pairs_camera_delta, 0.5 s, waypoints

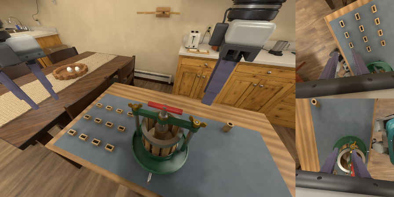R 169 -11 284, -1 75 66, -49 58 -66, 42. L -321 4 318, 0 75 66, 57 -54 61, 42. Base. Head 2 41. Camera 526, 0 -75 -66

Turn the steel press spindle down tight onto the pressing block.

R: position x=+118 y=+6 z=-3 rotation rx=-0.2 ry=+0.3 rz=-0.3 | L: position x=+0 y=+0 z=+0 rotation rx=+0.0 ry=+0.0 rz=+0.1 | base forward=+0 left=+0 turn_left=+0.0
